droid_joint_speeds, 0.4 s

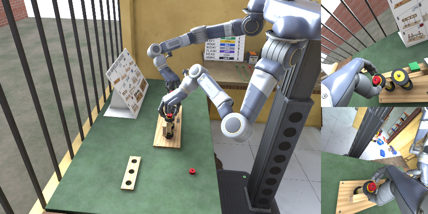R joints 24 71 -89 55 108 -96 -115, 466 -110 150, -2 2 -100, -83 56 3, 38, tips 15 20 124, 24 73 125, 6 73 126, -10 40 66, -22 39 60. L joints 41 39 -89 108 4 -93 72, 466 116 151, 3 0 -100, -95 -31 -2, 39, tips 15 -20 124, 24 -74 126, 6 -74 125, -10 -40 66, -22 -39 60. Torso joints 680. Base. Camera 423 1048 776, 8 -84 -53, -99 -10 1

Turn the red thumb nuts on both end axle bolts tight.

[-0.22, 0.06, -0.05, -0.17, -0.08, -0.24, -0.49, 0.60, 0.000, 0.000, 0.000, 0.000, 0.000, 0.000, 0.000, 0.000, 0.000, 0.000, 0.000, 0.000, 0.000, 0.000, 0.000, -0.39, -0.04, 0.27, -0.18, -0.14, -0.43, 0.46, 0.60, 0.000, 0.000, 0.000, 0.000, 0.000, 0.000, 0.000, 0.000, 0.000, 0.000, 0.000, 0.000, 0.000, 0.000, 0.000, 0.000, 0.000, 0.000, 0.000]
